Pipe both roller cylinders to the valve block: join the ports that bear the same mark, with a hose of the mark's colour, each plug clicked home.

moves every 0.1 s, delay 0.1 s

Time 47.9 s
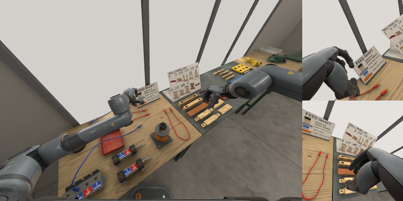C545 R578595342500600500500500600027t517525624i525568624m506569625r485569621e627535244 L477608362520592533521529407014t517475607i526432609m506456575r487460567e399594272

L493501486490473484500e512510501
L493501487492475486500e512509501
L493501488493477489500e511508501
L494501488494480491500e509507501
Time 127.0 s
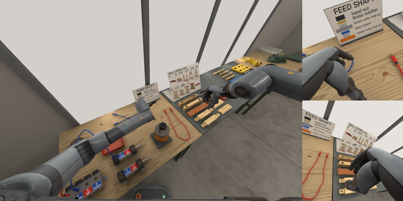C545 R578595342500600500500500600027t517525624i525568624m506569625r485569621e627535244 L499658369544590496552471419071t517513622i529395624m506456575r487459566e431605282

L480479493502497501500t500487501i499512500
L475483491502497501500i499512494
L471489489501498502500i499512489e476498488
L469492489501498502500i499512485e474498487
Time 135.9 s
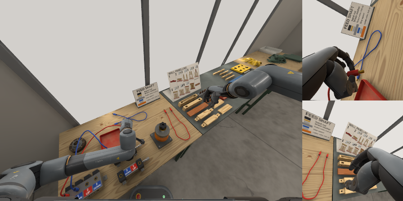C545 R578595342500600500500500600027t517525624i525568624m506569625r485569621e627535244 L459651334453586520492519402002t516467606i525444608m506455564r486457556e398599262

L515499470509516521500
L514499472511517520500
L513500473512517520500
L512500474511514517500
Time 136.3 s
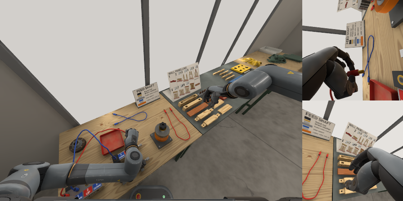C545 R578595342500600500500500600027t517525624i525568624m506569625r485569621e627535244 L465649322437563546461526411002t516467606i525444608m506455564r486457556e400601262

L511501477508509511500e506505501
L508500484505505506500e505503501
L504500493e502501500
Lt505487495i499512493
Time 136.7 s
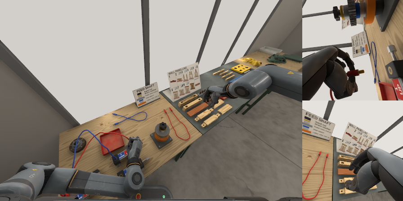C545 R578595342500600500500500600027t517525624i525568624m506569625r485569621e627535244 L470648313436543563443528423002t516467606i525444608m506455564r486457556e403602262

Lt504491497i499508496m500500499
Lt504494498i500506497
hold
hold
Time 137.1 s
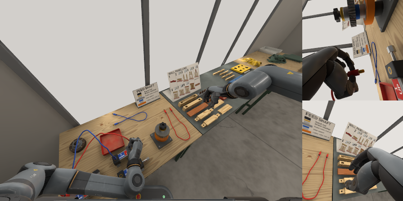C545 R578595342500600500500500600027t517525624i525568624m506569625r485569621e627535244 L470648312436543563443528423002t517468607i525444609m506455563r486457556e403603262

hold
hold
L498506501499500503500
L496513502498500507500
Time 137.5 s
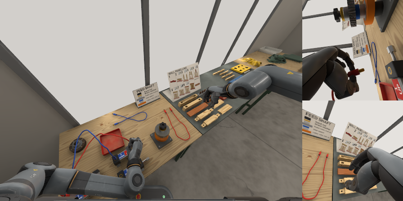C545 R578595342500600500500500600027t517525624i525568624m506569625r485569621e627535244 L470648312436543563443528423003t518468607i525443609m506455563r486457556e403603262

L495520503498500508500
L495524504498500507500
L497521502
L498515501500501501500t501491496i499508495m500500501r500500501
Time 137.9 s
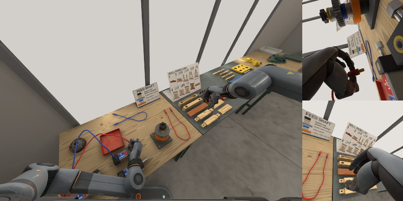C545 R578595342500600500500500600027t517525624i525568624m506569625r485569621e627535244 L468656314431538562441519422003t518468607i525443609m506455563r486457556e405604262

L499508500t502490495i499510494
Lt501493497i499506496
hold
hold
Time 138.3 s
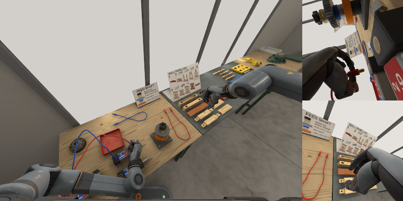C545 R578595342500600500500500600027t517525624i525568624m506569625r485569621e627535244 L467660314431537562440519422003t518468607i525443608m506455564r486457557e406605262

hold
hold
hold
hold
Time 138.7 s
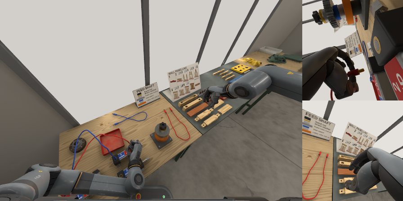C545 R578595342500600500500500600027t517525624i525568624m506569625r485569621e627535244 L467660314431537562440519422003t518468607i525443608m506455564r486457557e406605262

hold
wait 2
L501501500
L502503500t502494498i500506497
L502505500
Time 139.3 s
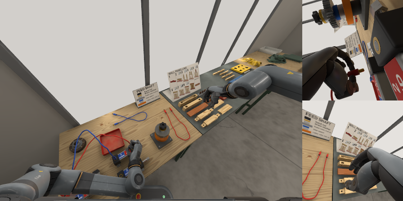C545 R578595342500600500500500600027t517525624i525568624m506569625r485569621e627535244 L468661314431537562440519422003t518468607i525443608m506455564r486457557e406605262

L501505499
L501505499e503501503
L500505500
L500504500
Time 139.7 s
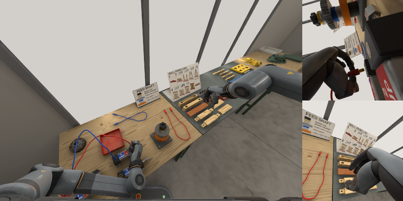C545 R578595342500600500500500600027t517525624i525568624m506569625r485569621e627535244 L468663314431537562440519422003t518468607i525443608m506455564r486457557e408606262

L501504499
L501502498
L501502497t502493497
L501502497t502494497
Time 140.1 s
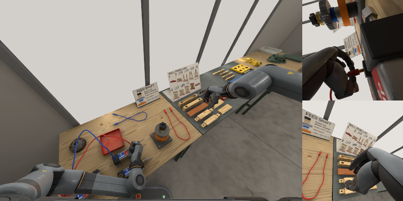C545 R578595342500600500500500600027t517525624i525568624m506569625r485569621e627535244 L468664313431537562440519422003t518468607i525443608m506455564r486457557e408607262

L501501497t502495498i500505498
L501502499
L502502500
L502502500t501494498i499506497
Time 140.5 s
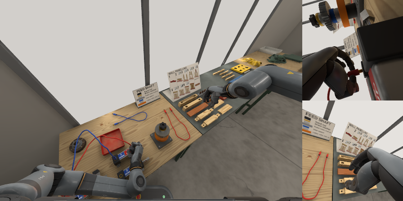C545 R578595342500600500500500600027t517525624i525568624m506569625r485569621e627535244 L469665313431537562440519422003t518469607i525443609m506455564r486457557e409607261

L502503499t501492497i499507496
Lt502491496i499509495
L501503499t502490496i499510495
Lt503489495i499511493
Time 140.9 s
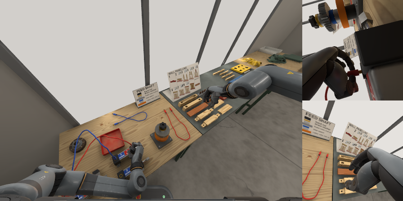C545 R578595342500600500500500600027t517525624i525568624m506569625r485569621e627535244 L470665312431537562440519422002t517468607i525443609m506455564r486457557e410608261

L500502500t503487495i499512493
L499502500
Lt504486495i499513493
hold
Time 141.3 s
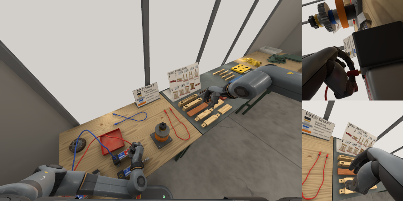C545 R578595342500600500500500600027t517525624i525568624m506569625r485569621e627535244 L470666313431537562440519422002t516467607i525443608m506455564r486457557e410608261

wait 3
L500501500t502493497i499508496
L500500500t500499500i500501500
Lt500501500i500499500
L500499501t500501500i500499500
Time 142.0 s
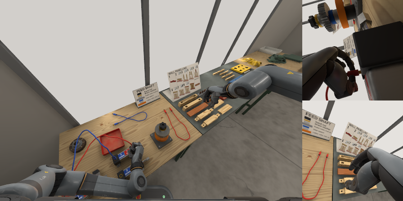C545 R578595342500600500500500600027t517525624i525568624m506569625r485569621e627535244 L470666313431538562440519422002t516467607i525443609m506455564r486457557e410608261

Lt500502499i500498499
L499499500t500502499i500498499
L498497500t501504500i501494499m500501504r500501503
L498494499m500501507r500501505
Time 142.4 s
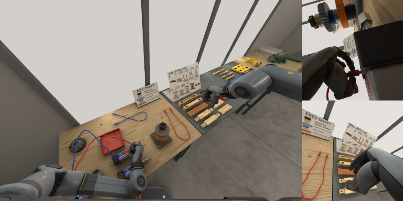C545 R578595342500600500500500600027t517525624i525568624m506569625r485569621e627535244 L470666313431537562440519422006t516470607i525440609m506455564r486457557e410608261

L498492499t501501501m500502507r500501505
L497492500i500499500m500500506r500501506
L498494500m500500505r500501505
Lr500501504
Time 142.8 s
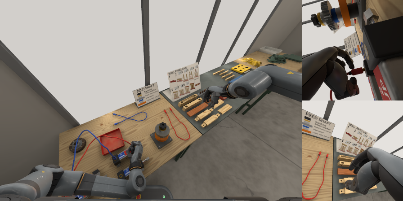C545 R578595342500600500500500600027t517525624i525568624m506569625r485569621e627535244 L469663312431537562440519422010t517472608i526435608m506457571r487459562e408607261

hold
hold
L500500501
L499500502t501496498i500504499m500500499r500500499
L499499502t500495500i499504501m500500501r500500501
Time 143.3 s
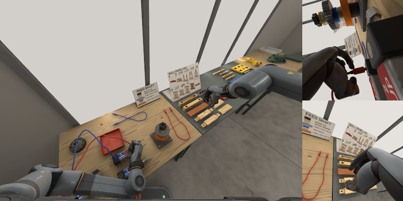C545 R578595342500600500500500600027t517525624i525568624m506569625r485569621e627535244 L468662312431537562440519422010t517472608i526436608m506456574r487460566e407606261

Lt500496500m500500501
Li500504501m500500501r500500501
Lt500499500i499505500
Lt500498500i499505500
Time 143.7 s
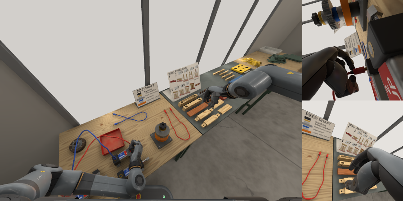C545 R578595342500600500500500600027t517525624i525568624m506569625r485569621e627535244 L468662313431537562440519422003t517468608i525440609m506457575r487460567e407606261

Lt500497500i500500499
Lt500496500
Lt500500499i500503498
Lt501497498i500507498m500500498r500500498
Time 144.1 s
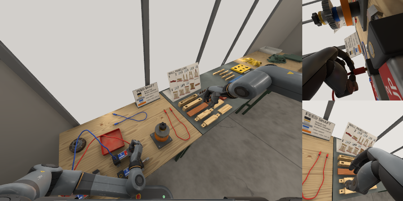C545 R578595342500600500500500600027t517525624i525568624m506569625r485569621e627535244 L468662313431537562440519422000t517465608i525442609m506456575r487460567e407606261

Lm500500497r500500497
L500502500m500500497
L500504498t501495498i500507497m500500497r500500497
L500506497t501493497i499508496m500500497r500500497
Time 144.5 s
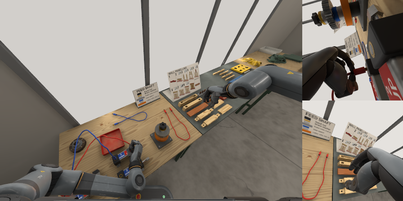C545 R578595342500600500500500600027t517525624i525568624m506569625r485569621e627535244 L468662313431537562440519422000t517466607i525444609m506456572r487460564e407606261

L499508497t501492497m500500497
L498509497t502491496i499510495m500500497r500500497
L497510497t502491496i499511494m500500497
L497510497t502490496m500500497r500500497
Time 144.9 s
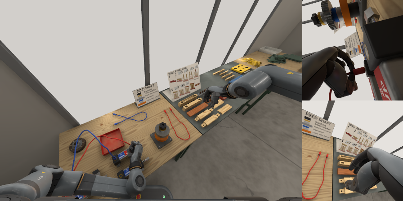C545 R578595342500600500500500600027t517525624i525568624m506569625r485569621e627535244 L468663313431537563440520422000t517464607i525444609m506456569r487460561e408607261

L497511496m500500497r500499497
L496511496i499512493m500500497
Lm500499498
Lm500499498r500499499
